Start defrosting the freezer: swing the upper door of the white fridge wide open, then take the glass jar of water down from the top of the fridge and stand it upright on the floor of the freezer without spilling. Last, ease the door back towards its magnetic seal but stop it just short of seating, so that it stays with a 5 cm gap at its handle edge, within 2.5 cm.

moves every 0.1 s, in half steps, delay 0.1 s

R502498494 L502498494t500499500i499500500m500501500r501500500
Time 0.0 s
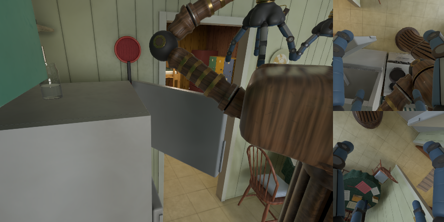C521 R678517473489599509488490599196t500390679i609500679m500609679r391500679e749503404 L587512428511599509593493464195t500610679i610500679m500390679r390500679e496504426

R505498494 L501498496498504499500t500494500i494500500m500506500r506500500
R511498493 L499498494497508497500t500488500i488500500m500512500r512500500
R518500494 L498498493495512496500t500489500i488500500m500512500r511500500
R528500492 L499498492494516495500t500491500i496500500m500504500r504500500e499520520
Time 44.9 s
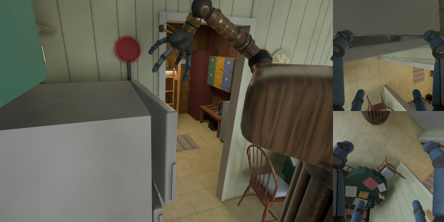C521 R721517466489599509488490599196t500390679i609500679m500609679r391500679e770507385 L499526472454583532426444537195t500610679i610500679m500390679r390500679e615519480

hold
L498498496
hold
L498500496
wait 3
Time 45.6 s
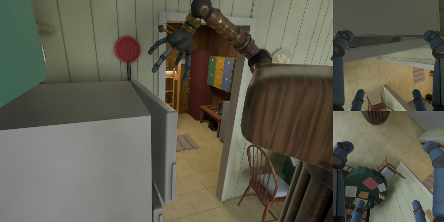C521 R720517466489599508488490599196t500390679i609500679m500609679r391500679e770507385 L499526472454583532426444537195t500610679i610500679m500390679r390500679e615519480

hold
hold
hold
hold
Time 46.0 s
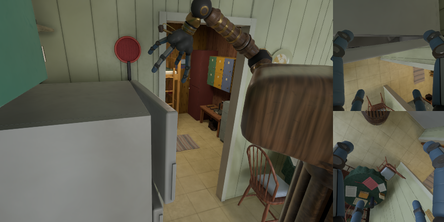C521 R720517466489599508488490599196t500390679i609500679m500609679r391500679e770507385 L499526472454583532426444537195t500610679i610500679m500390679r390500679e615519480

hold
hold
hold
hold
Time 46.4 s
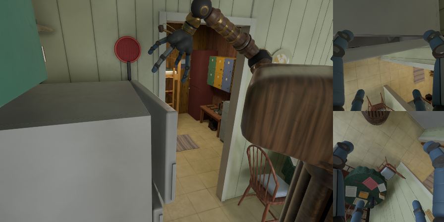C521 R720517466489599508488490599196t500390679i609500679m500609679r391500679e770507385 L499526472454583532426444537195t500610679i610500679m500390679r390500679e615519480

done
